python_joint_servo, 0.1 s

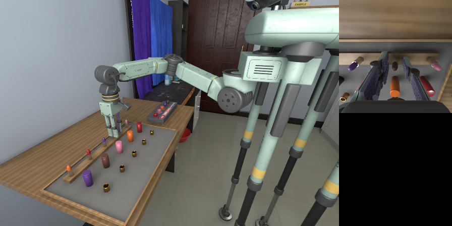R joints 31 105 -89 99 -75 89 -109, 707 176 44, 0 0 -100, -4 -100 0, 30. Torso joints 555. Base. Camera 313 681 419, 25 -87 -43, -96 -29 1
arm.servo_j([0.532, 1.837, -1.553, 1.725, -1.303, 1.550, -1.906])
arm.gripper.move(0.030)
torso.move(0.555)
base.move(0.000, 0.000, 0.000)

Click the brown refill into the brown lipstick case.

arm.servo_j([0.533, 1.834, -1.557, 1.728, -1.307, 1.545, -1.905])
